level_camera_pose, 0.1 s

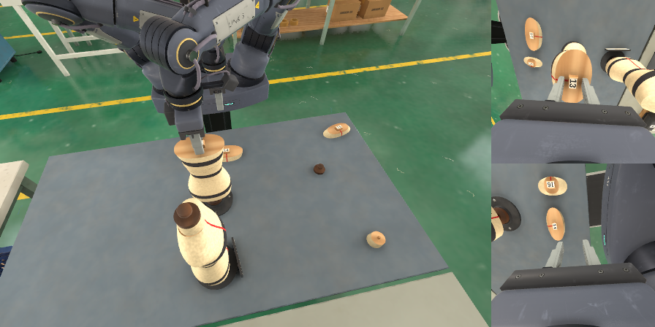R -95 493 610, 0 100 0, -12 0 99, 37. L -117 394 345, -1 100 0, 19 0 -98, 34. Base. Camera 691, -1 81 58, 100 2 0
R476623402500600500488500599037 L471599336499600500519500402034 B500500500

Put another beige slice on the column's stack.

R476624402 L471598336499600500519500402034
